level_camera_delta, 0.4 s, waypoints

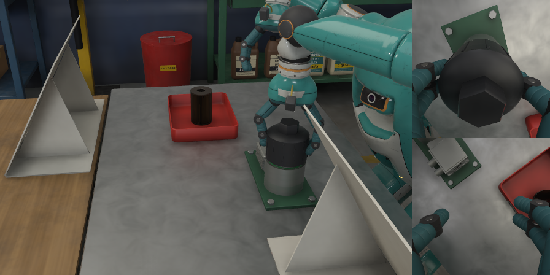R 143 373 1035, -16 94 -31, -89 0 45, 78, tips 0 -48 145, 12 47 147, -12 47 147. L 163 444 796, 0 100 -1, -97 0 26, 74, tips 0 47 145, 12 -44 147, -12 -45 147. Base. Camera 556, 0 48 88, 100 0 0

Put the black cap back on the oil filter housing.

R500500500500500500501t500500500i500501500m500501500 L500501501499605499485t500465493i500528495m500529495 B500500500
